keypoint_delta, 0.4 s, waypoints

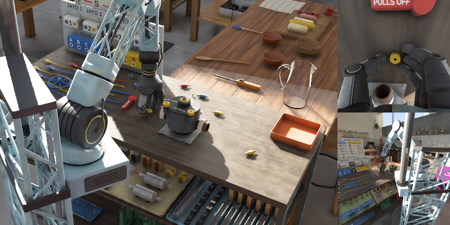R -44 1167 1749, 0 100 0, 49 0 87, 45, tips 0 -32 176, 30 27 178, 0 36 178, -30 27 177. Base. Camera 2010, 2 56 83, 100 -4 0

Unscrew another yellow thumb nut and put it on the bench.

R500482500502499504497499497t500498500i500502500m500496500r500502500 B500500500
